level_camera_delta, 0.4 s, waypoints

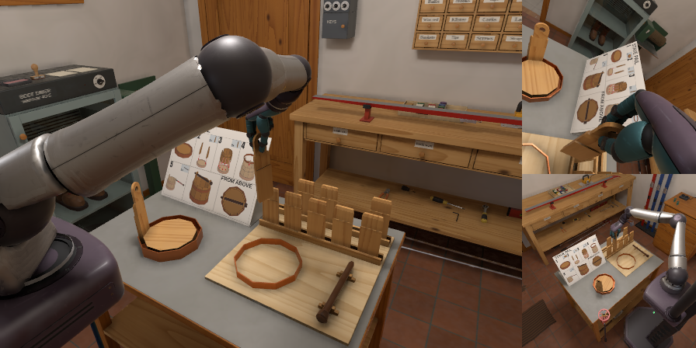R -16 352 850, 0 100 1, -63 -1 78, 2, tips 15 38 124, 24 55 126, 7 56 125, -10 43 56, -22 42 51. Base. Camera 669, -2 46 89, 100 3 0

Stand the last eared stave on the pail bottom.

R356549505500437501498t501509497i499495498m500497498r500500500l501500500 B500500500
